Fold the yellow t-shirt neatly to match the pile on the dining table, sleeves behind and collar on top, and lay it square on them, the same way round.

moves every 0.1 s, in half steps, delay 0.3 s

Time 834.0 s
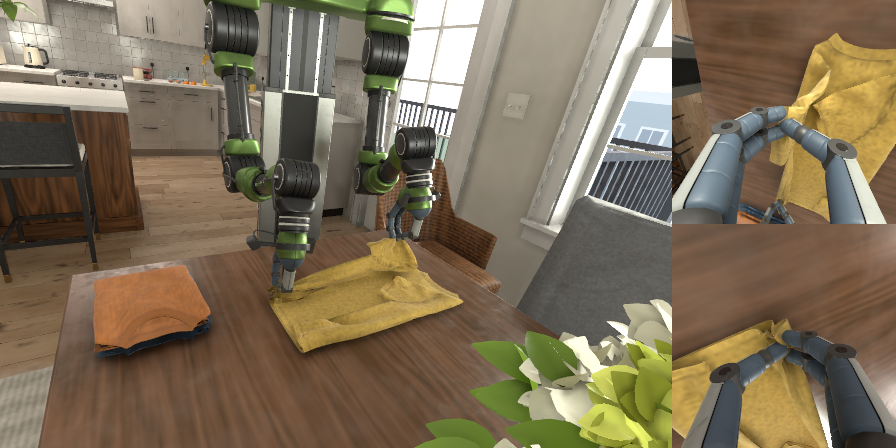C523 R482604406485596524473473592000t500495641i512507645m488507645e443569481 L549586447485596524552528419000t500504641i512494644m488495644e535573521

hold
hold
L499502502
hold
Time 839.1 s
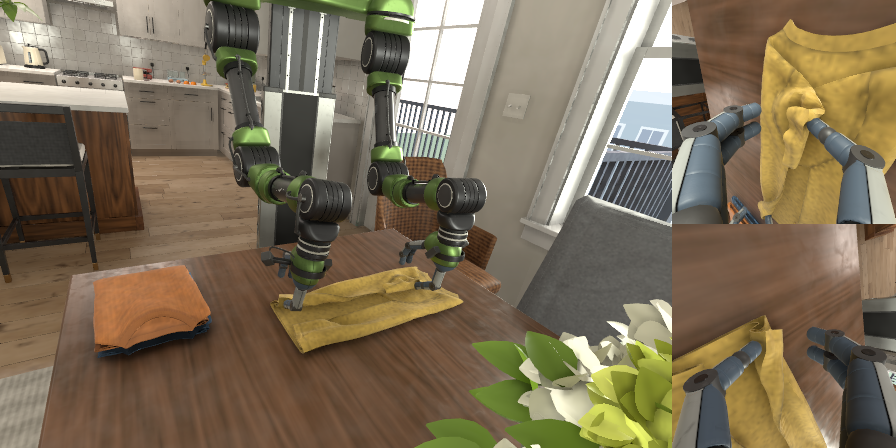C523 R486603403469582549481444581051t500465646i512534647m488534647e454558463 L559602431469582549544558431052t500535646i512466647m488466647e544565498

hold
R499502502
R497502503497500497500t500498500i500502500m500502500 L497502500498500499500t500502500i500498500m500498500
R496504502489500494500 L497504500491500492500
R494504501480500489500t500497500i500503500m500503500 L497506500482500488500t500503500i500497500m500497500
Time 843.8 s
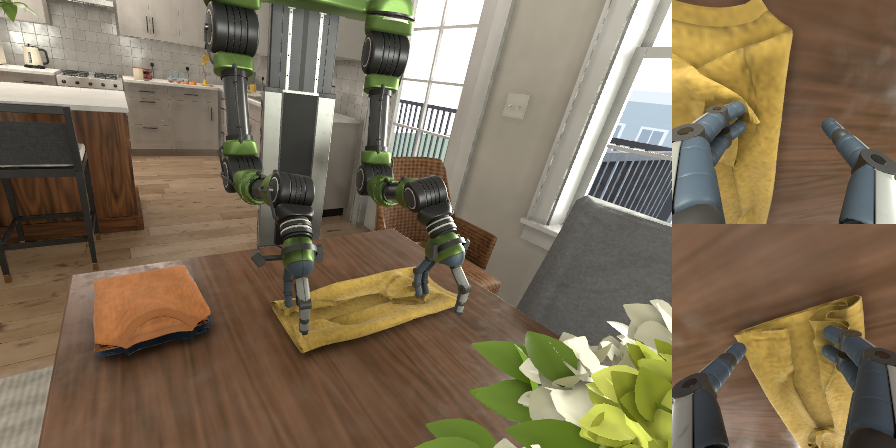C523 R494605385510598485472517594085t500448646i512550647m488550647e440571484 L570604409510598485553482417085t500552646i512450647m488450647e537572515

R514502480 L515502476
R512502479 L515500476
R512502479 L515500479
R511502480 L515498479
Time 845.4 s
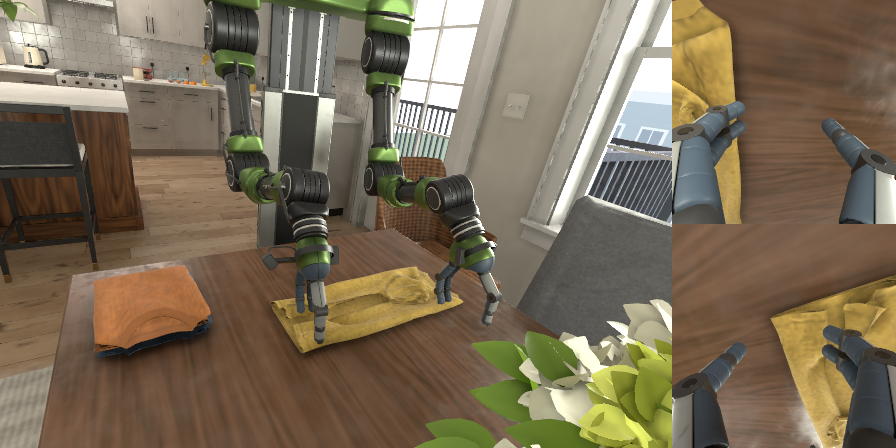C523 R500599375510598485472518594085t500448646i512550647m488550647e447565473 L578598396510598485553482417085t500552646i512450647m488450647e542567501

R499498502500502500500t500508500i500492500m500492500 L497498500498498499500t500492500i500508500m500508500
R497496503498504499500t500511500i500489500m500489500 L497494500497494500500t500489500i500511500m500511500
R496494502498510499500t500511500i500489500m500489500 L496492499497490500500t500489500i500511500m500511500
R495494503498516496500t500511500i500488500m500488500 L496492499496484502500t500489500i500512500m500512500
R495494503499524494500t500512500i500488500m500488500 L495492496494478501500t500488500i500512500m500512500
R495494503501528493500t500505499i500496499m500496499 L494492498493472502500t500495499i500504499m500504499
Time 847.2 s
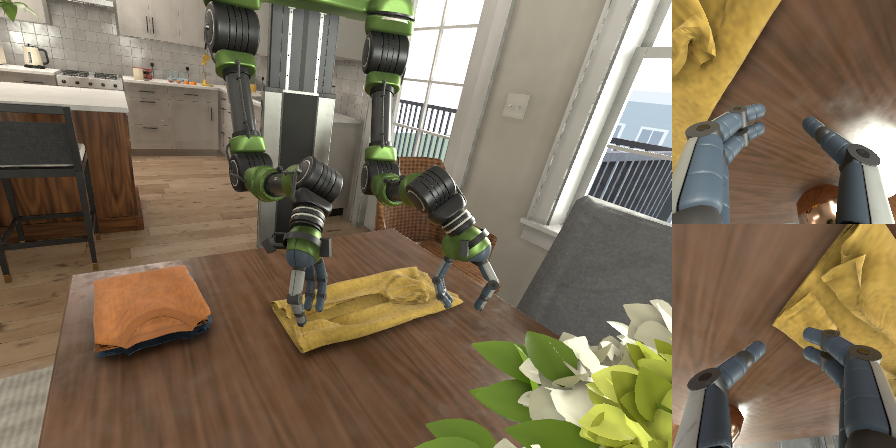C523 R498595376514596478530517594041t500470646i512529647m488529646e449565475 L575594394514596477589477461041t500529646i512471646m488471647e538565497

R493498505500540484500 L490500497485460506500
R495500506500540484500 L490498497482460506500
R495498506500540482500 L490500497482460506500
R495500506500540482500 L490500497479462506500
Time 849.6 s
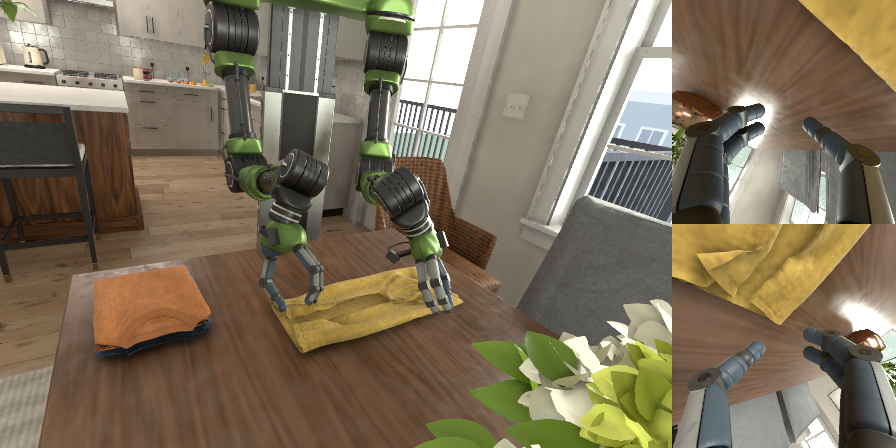C523 R492593380534578447588454489041t500470646i512529647m488529646e444568479 L563592388535575444555531577041t500530646i512471646m488471647e532562491

R492502509507530467500 L481502492478470523500
R492502509505528468500 L482502493481472523500
R495502506505520478500 L488500495486480517500
hold
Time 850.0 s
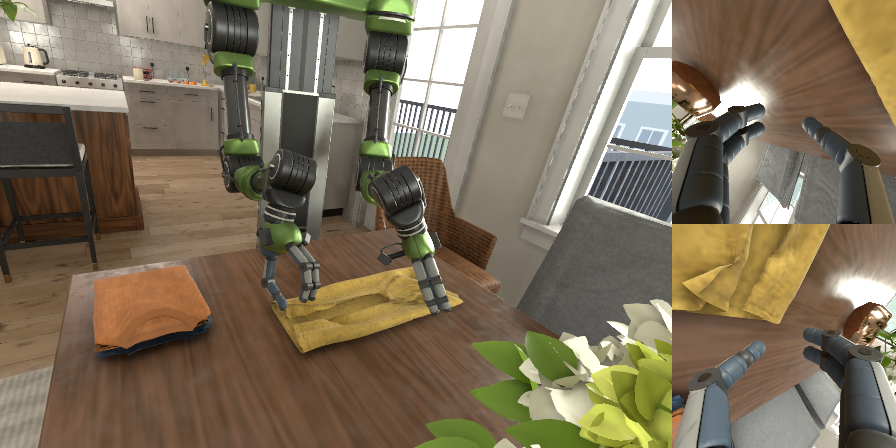C523 R491593381538572441572437470041t500470646i512529647m488529646e442569481 L560592386538571441533549580041t500530646i512471646m488471647e532562490

R500500503501504496500
hold
L499502502
hold
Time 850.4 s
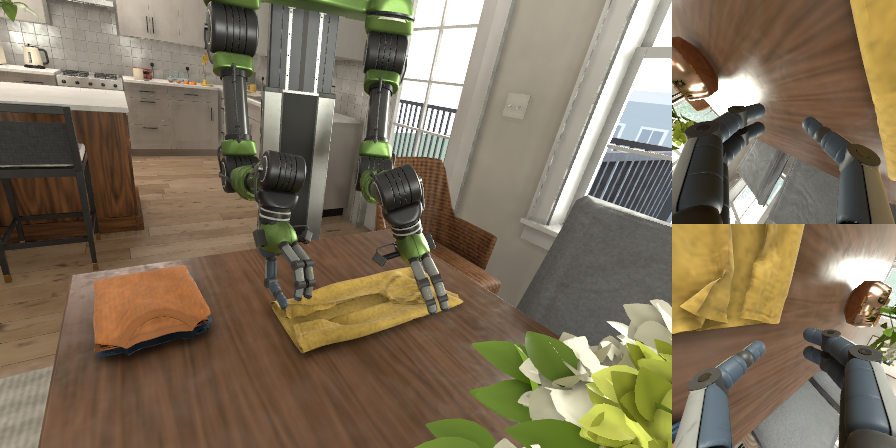C523 R490593382540568438558429460041t500470646i512529647m488529646e440570483 L557592385539570439517559579041t500530646i512471646m488471647e532561490

R499502502501504496500 L496502499499496504500
R498502506504514485500 L490502497493486512500
R495502509508522475500 L485500493489476520500
R494502511511526470500 L481500492487472525500
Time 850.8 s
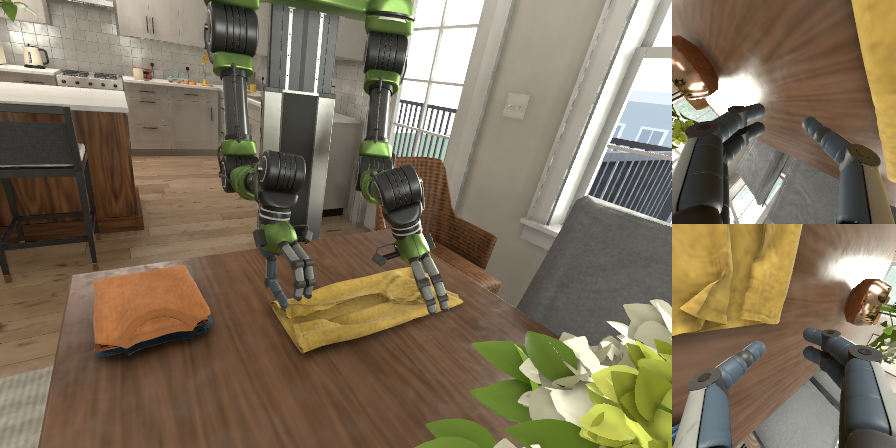C523 R490593382540568438557429459041t500470646i512529647m488529646e439570483 L557592385538570439517559579041t500530646i512471646m488471647e532561490

R492502509513528469500 L478500492489470530500
R494502511516528471500 L478500492490470531500
R494502511517528473500 L475500492495470532500
R494502513520528472500 L474500494497470532500
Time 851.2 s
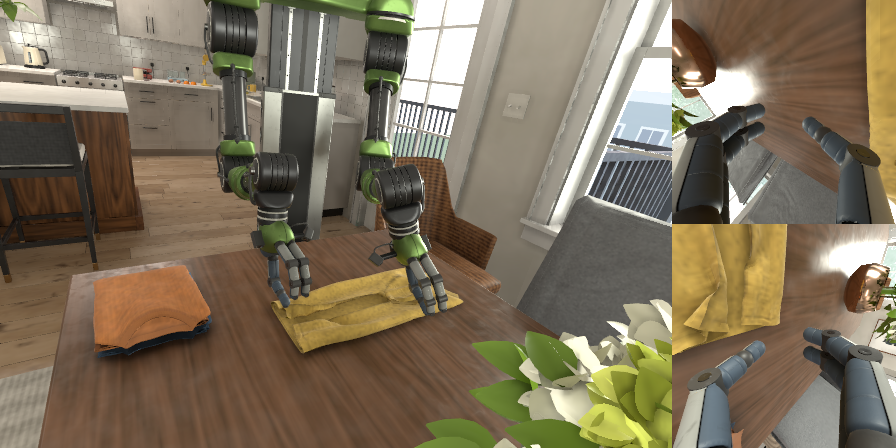C523 R489593383541565436542424450041t500470646i512529647m488529646e438571484 L555592384538570440500565576041t500530646i512471646m488471647e532561489

R494502513522528474500 L471502494497468532500
R494504513523528475500 L468502495499468533500
R494504513525528479500 L467502493500466531500
R494504513527530480500 L464502494502466533500
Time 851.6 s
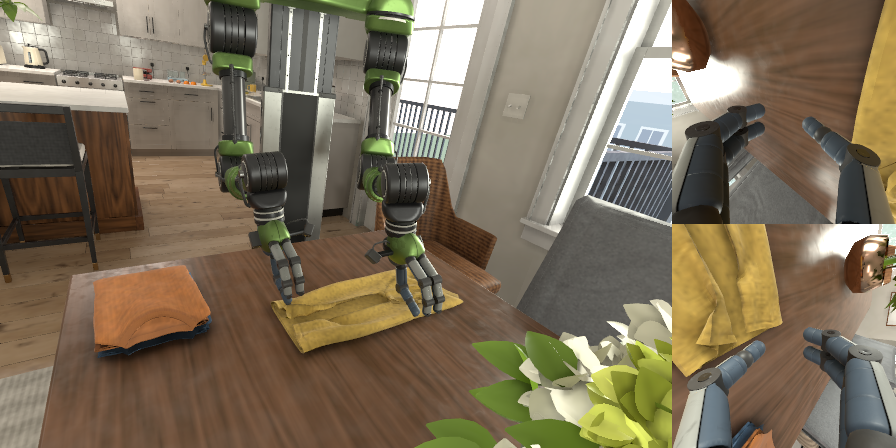C523 R488593385541565436520425437041t500470646i512529647m488529646e436571485 L551592382536575444475565572041t500530646i512471646m488471647e533559486

R496504515528530482500 L464504494503466531500
R496504515530530483500 L463504495503466531500
R494504516530530483500 L461504497501466530500
R496504515530532483500 L460504495503464528500
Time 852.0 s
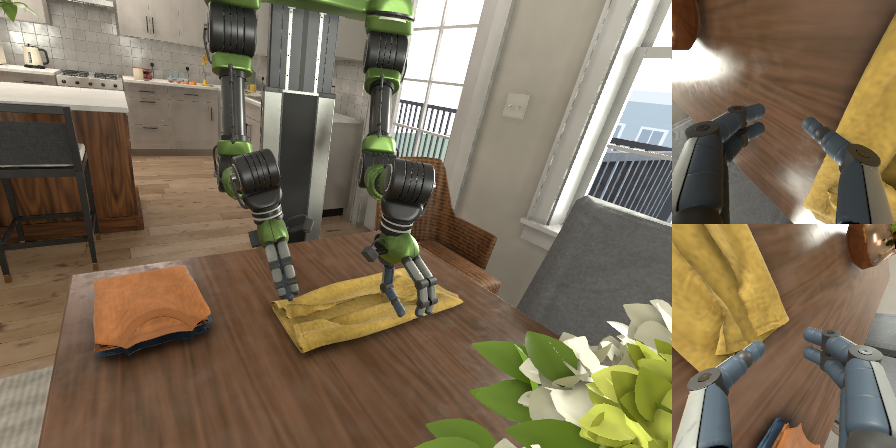C523 R487594387539569439499434425041t500470646i512529647m488529646e435571485 L545592381532581451450558564041t500530646i512471646m488471647e533556482

R496504515528532484500 L458506497504464527500
R496504515530534486500 L458504497506462528500
R496504515529534487500 L458506497506462528500
R496506515529534487500 L461506497508462528500
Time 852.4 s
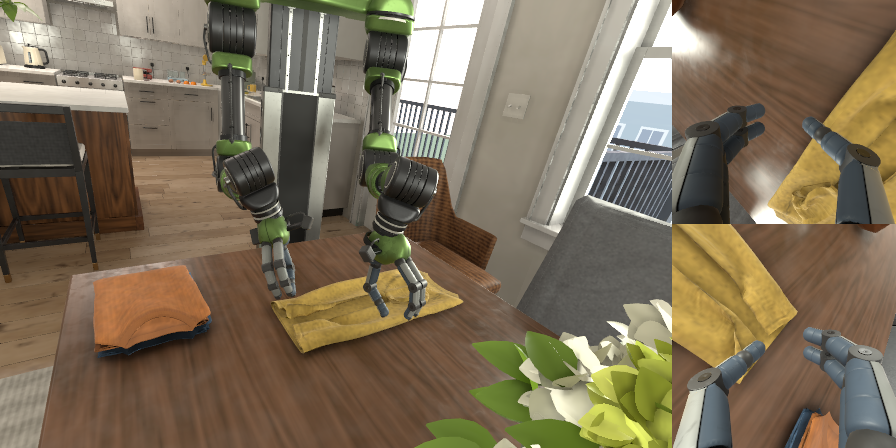C523 R487595389536575444481447417041t500470646i512529647m488529646e435571484 L539593380527586458431548554041t500530646i512471646m488471647e533554480

R497506513527536489500 L461506497510462526500
R497506513529536490500 L461504497511460525500
R500506513530538491500 L461506497511460525500
R500506513531538494500 L463506498511460522500
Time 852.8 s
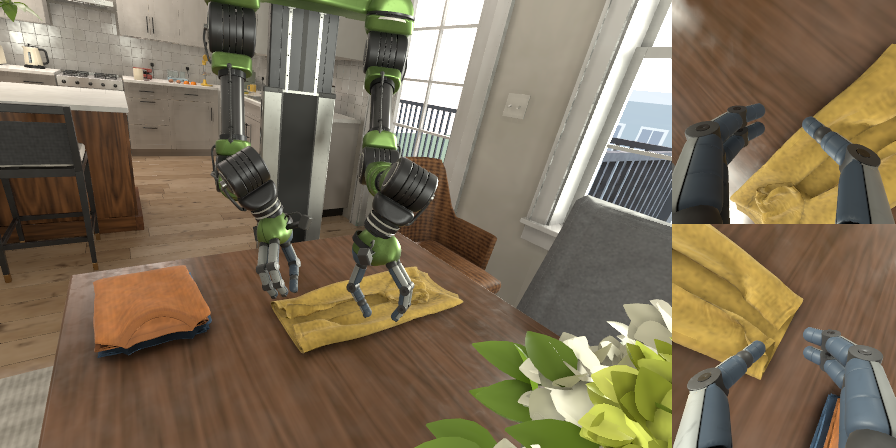C523 R486595392531582452458466416041t500470646i512529647m488529646e435571483 L531594380521592468412532536041t500530646i512471646m488471647e533552477

R501506511529538496500 L466508498511460522500
R500506510529538496500 L466506498510458519500
R500506510528538497500 L468506497509458518500
R501506508528540497500 L468506497510458516500
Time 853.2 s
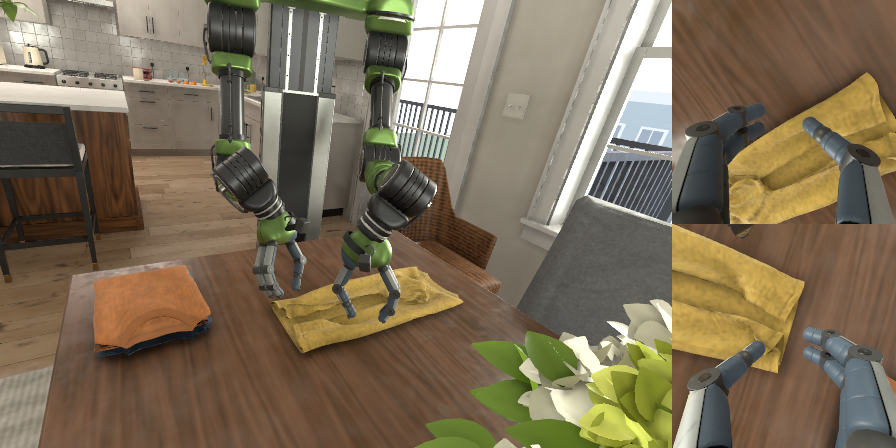C523 R485596394525589461439483423041t500470646i512529647m488529646e435570481 L525595379514597478403518516041t500530646i512471646m488471647e533550475

R502506507525540498500 L471508497509458515500
R504506508524542499500 L471508497510458513500
R504506508520540498500 L474508497508458512500
R506506508517540498500 L474506497510460510500
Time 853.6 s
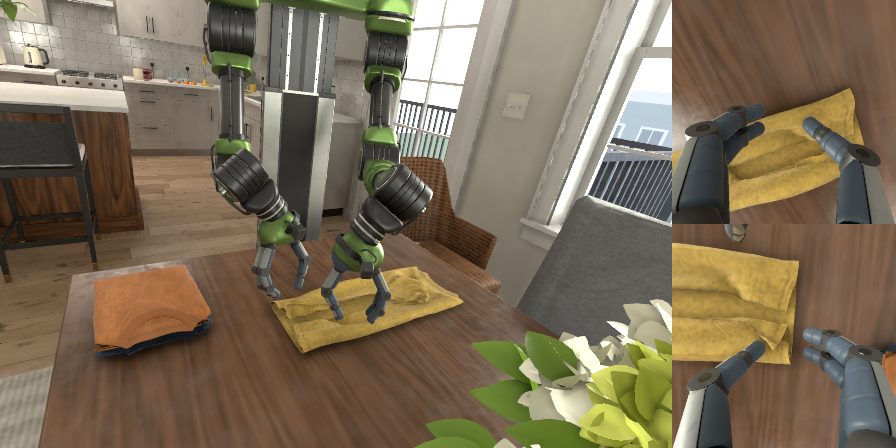C523 R485597396518594471422496437041t500470646i512529647m488529646e435570480 L519596379509599487401508492041t500530646i512471646m488471647e532549474

R506506508514538499500 L475506495510462510500
R506506508514534499500 L475506495511466509500
R508506509511530499500 L475508495511470509500
R508506509510524500500 L476508498509476508500
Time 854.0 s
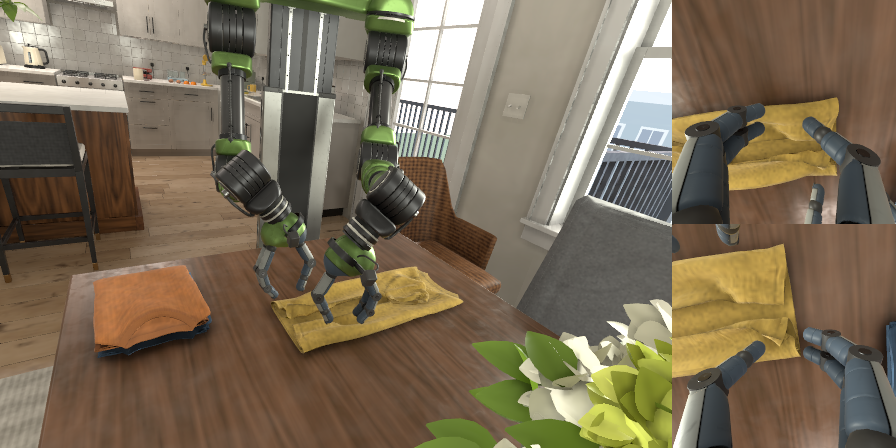C523 R486598397513597479410503457041t500470646i512529647m488529646e435570480 L514597378504600495405502469041t500530646i512471646m488471647e531549473

R508508509509518502500 L476508498509482508500
R508508509507512504500 L477510499509488505500
R509508508507506504500 L478510498509494505500
R509508508 L481510498
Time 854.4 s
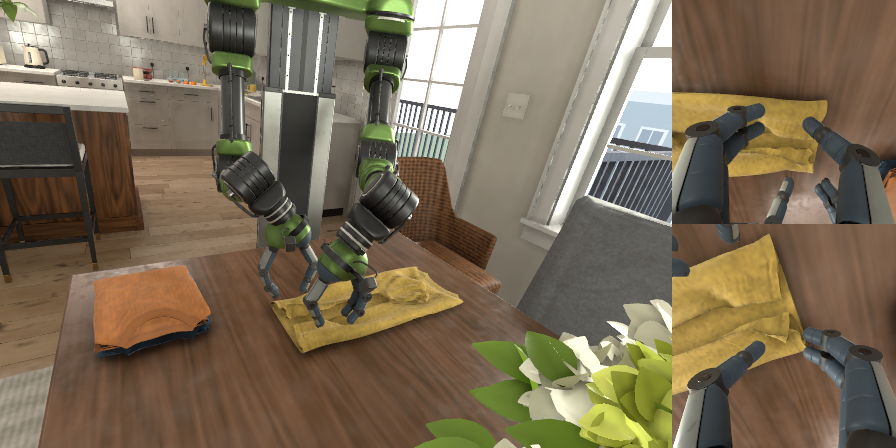C523 R487599398511598483404506472041t500470646i512529647m488529646e436570481 L511598377500600501411500454041t500530646i512471646m488471647e529547472

R508508506506502502500 L484510497505500504500
R506510508 L486510499
R506508505503500503500 L488510498
R505510504 L490512500
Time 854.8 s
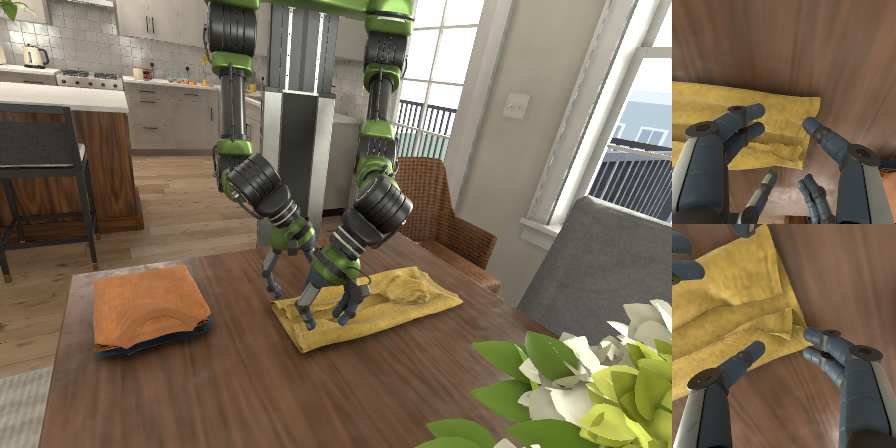C523 R488601399508599487403505477041t500470646i512529647m488529646e437570480 L506600377497600506414500450041t500530646i512471646m488471647e528544469

R503508503 L494510501
R500506503
hold
hold
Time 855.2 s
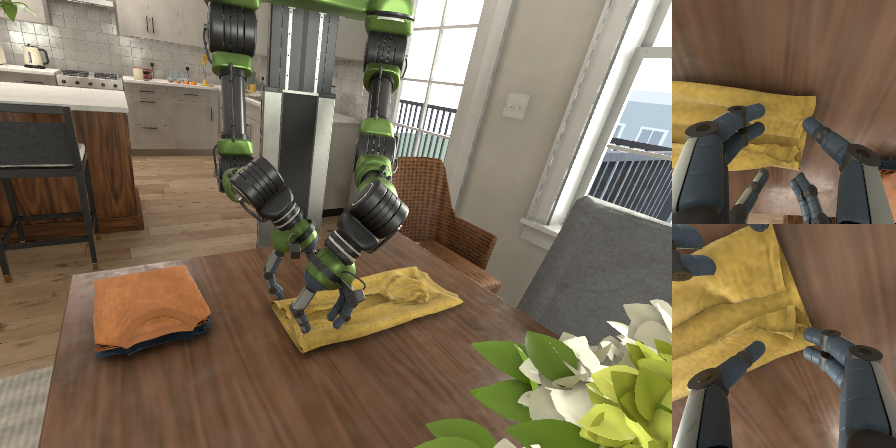C523 R489602400507599489403504478041t500470646i512529647m488529646e437570480 L504602376496600507414500450041t500530646i512471646m488471647e527543468

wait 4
L502500501
hold
hold
R502502501 L500502503
R502504501 L500504503
R502508501 L500508503
R500512500500500503500 L502512501
R500516500 L502516501501500498500
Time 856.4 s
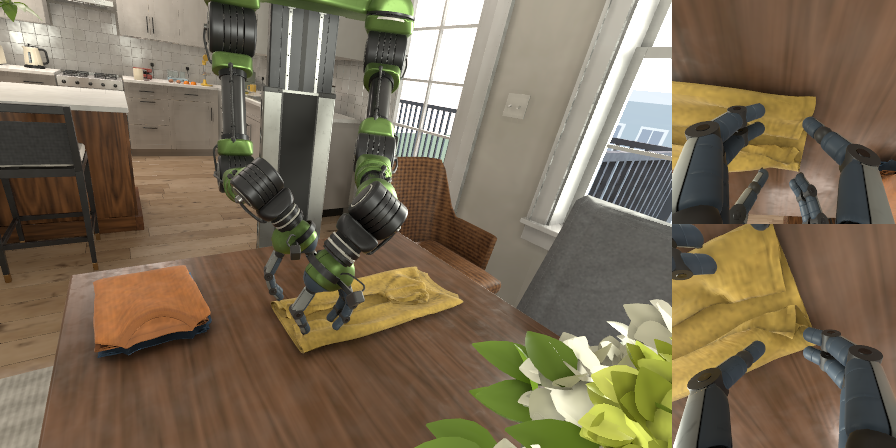C523 R489602400507599489403504477041t500470646i512529647m488529646e437570480 L504602376496600507414500450041t500530646i512471646m488471647e527543468

R502516501499500504500 L500518500
R502518501 L500520500
R500520503499500504500 L500520500501500498500
R500520503499500504500 L502520501
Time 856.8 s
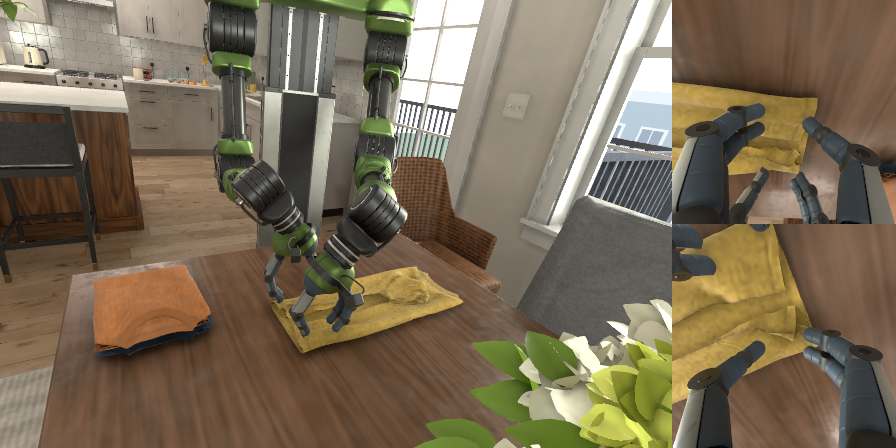C523 R489604400506599490403503478041t500470646i512529647m488529646e437570480 L505604376496600507414500450041t500530646i512471646m488471647e527542468

R502518501 L502518501
R502516501497500503500 L500518503
R502514501 L499516502501500498500
R502512501 L499512502
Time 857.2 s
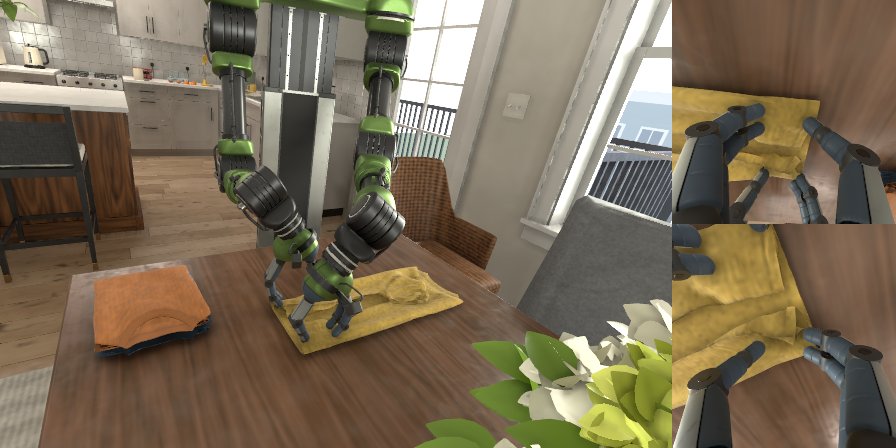C523 R489607400504599489403501478041t500470646i512529647m488529646e437570481 L505606376497600508414501450041t500530646i512471646m488471647e527541466

R502510501499500502500 L500508500
Lt500501500
L502506501
Rt500499500 Li500499501m500500499
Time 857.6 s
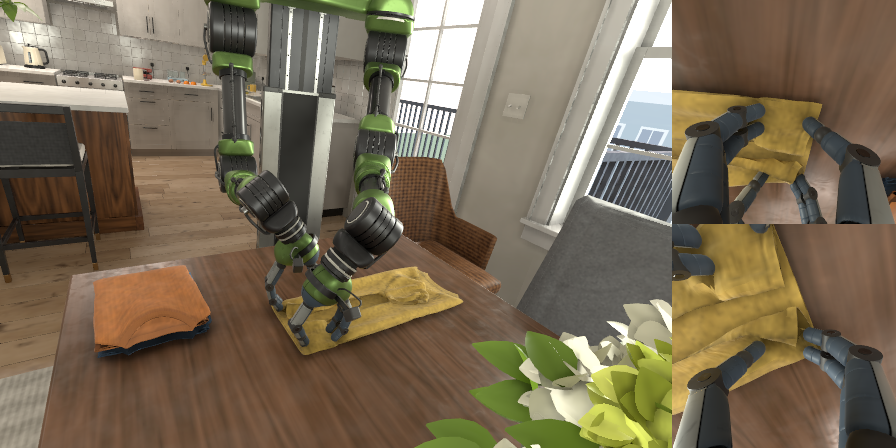C523 R489609400502599488403499478041t500470646i512529647m488529646e438570481 L505609376497600509414502450041t500529646i512471646m488471647e527540465

hold
Ri500499500
Rm500500501
Lt500502500
hold
Rt500498500
R499506502
R499510502t500499500m500499500 L500506503t500499501i500502500m500503501
R502510501t500506499i500496499m500495499 L503506503t500494499i500506499m500505500
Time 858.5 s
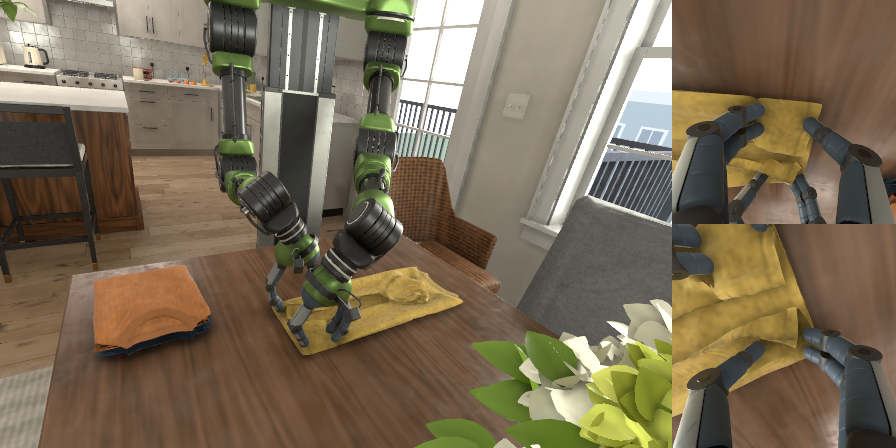C523 R489610400501599488403499478042t500470645i512529647m488529647e438570481 L505609376497600509414502450042t500530645i512471647m488471646e527539465

R504510501t500513497i500490498m500490498 L505506504t500485496i500513497m500511498
R506508502t500522493i500483496m500483496 L506506505t500475491i500520494m500519494
R507508504t500528487i500477492m500477492 L506506505t500477491i500520494m500519494
R507506504t500520491i500482494m500482494 L506502505t500487495i500513496m500513496
R507502504t500508498i500491498m500491498 L506502505t500498501i500505500m500504500
R506502505t500501503i500497501m500496501 L506500505t500502503i500501501m500500502
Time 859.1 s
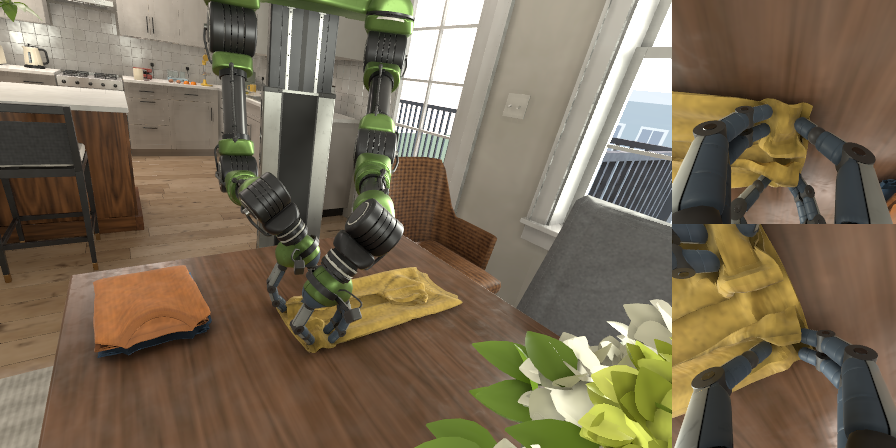C523 R490610400501599488403498477021t500482642i512520645m488520645e438570481 L505610377497600509414502450017t500516641i512483644m488481644e527540465

R507502504t500500503i500498501m500497501 L506502505t500503503i500500501m500499502
R507504504 L507502504t500503503
R507504504m500497500 L507504504t500501502i500500501
R507504504t500500501i500498500m500498500 L506502505
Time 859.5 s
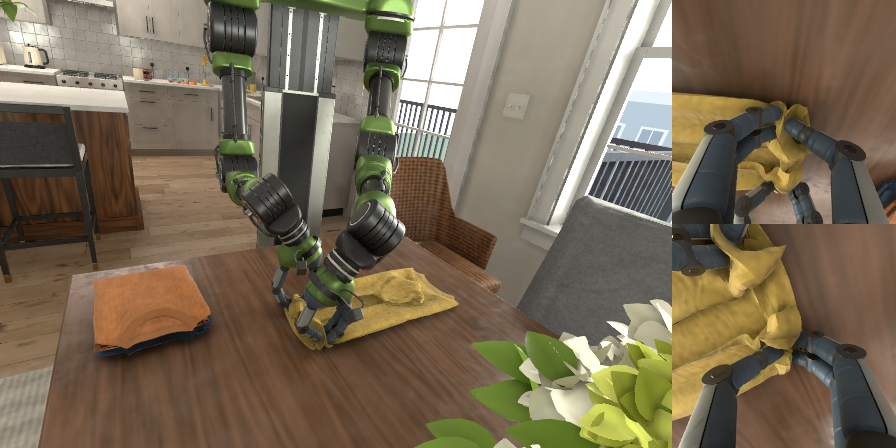C523 R491610400501599488403499478003t500491640i512512643m488512643e438570481 L506610377498600509414502450003t500509640i512490643m488489643e528541466

R507504504t500502500i500497500m500497500 L506504505t500497500i500502500m500502500
R507506504t500507498i500492498m500492498 L508504506t500492497i500507498m500507498
R507506504t500510495i500489496m500490496 L508504506t500490495i500509497m500509497
R507506504t500515492i500485494m500486494 L508504506t500486493i500512495m500512495
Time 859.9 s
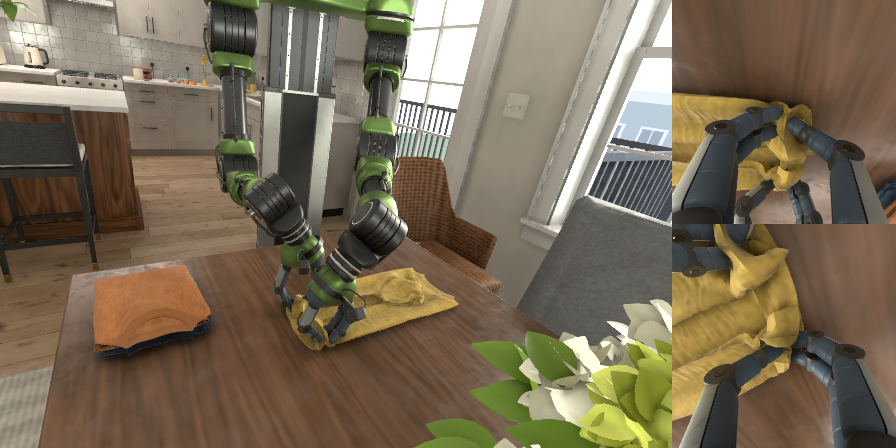C523 R492610400501599488403499478005t500490642i512513645m488512644e438570481 L507610378498600509414502450006t500511643i512489645m488488644e528542467

R507506504t500518491i500483493m500483493 L506504505t500484492i500514494m500513495
R507506504t500521488i500480491m500480491 L507504504t500479488i500518491m500517492
R507506504t500522487i500480490m500479490 L507504504
Li500517492
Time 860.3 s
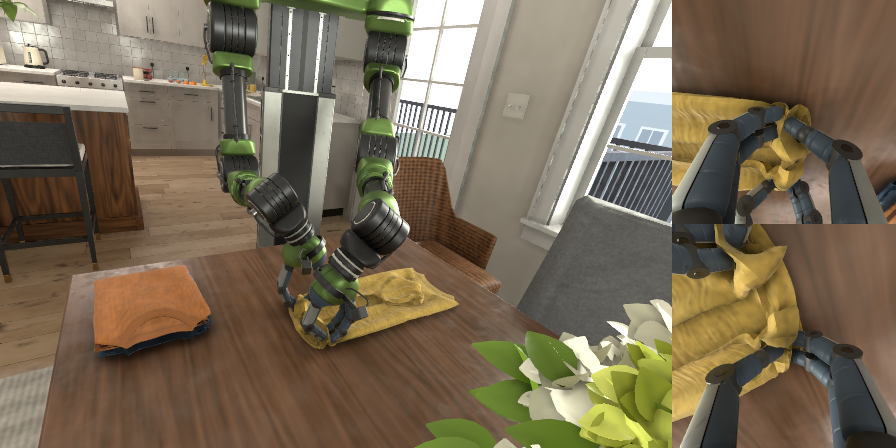C523 R493610401501599488403498478002t500492642i512511645m488511644e439570481 L508610378498600509414502450000t500508642i512491644m488491644e528543468

L503502503t500481489m500515493
Rm500480491 Lt500482490i500516493
Rt500522487i500480490m500479490 Lt500479488i500519491m500517492
Lt500478486i500519490m500518491
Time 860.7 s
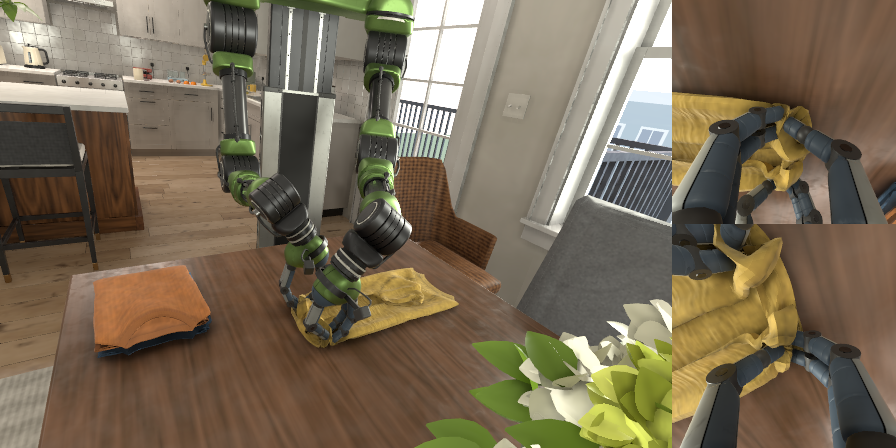C523 R494610401501599488403498478000t500493641i512510645m488510644e439570481 L509610379498600509414502450000t500507641i512492644m488492644e529543468

Li500519490
hold
Lt500478487
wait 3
R500500503 L502498501
R502494504497498497500 L502492501500500503500
R503488505495498496500 L503486503502498504500
R503482505495498496500 L505480504503498505500
R505480507495498496500m500479490 L506478505501500506500
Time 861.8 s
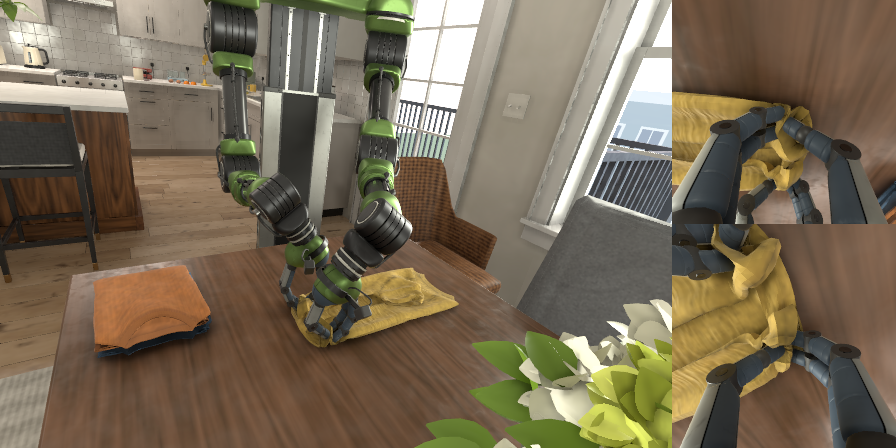C523 R494610401501599488403498478000t500493641i512510645m488510645e439570481 L509610379498600509414502450000t500506641i512493644m488493644e529544469

R505478507494498498500 L507476504501500506500
R506476508 L509478508
R508474509496496499500 L512474507499500504500
R511472512496496499500 L514474511499500504500
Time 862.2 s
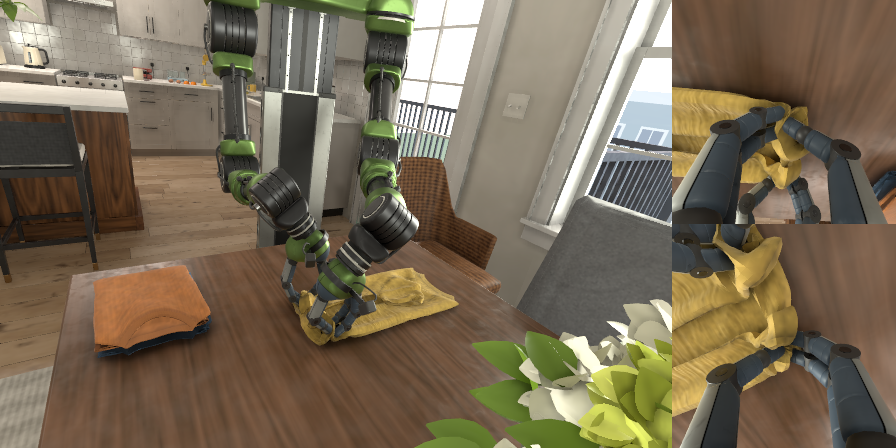C523 R495607401504599485403500476000t500493641i512510645m488510645e439570482 L510606379495599510414500449000t500506641i512493644m488493644e530544469

R514470511496496499500 L517470511499500504500
R517468514496496499500 L518468512499498504500
R519468515 L520466514499498504500
R522466518496496499500 L521468515499498504500
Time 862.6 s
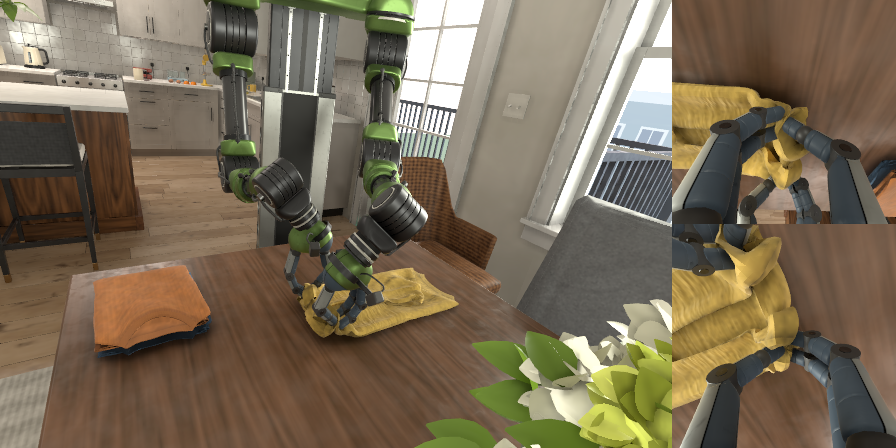C523 R497602403505598482403500474000t500493641i512510645m488510645e439570483 L512602381492599510414498449000t500506641i512493644m488493644e531546471

R523466516496496499500 L523466516499498504500
R523466516497496500500 L523468516499500504500
R523468516497496500500 L524468518499500504500
R524468518497496500500 L526468516498498506500
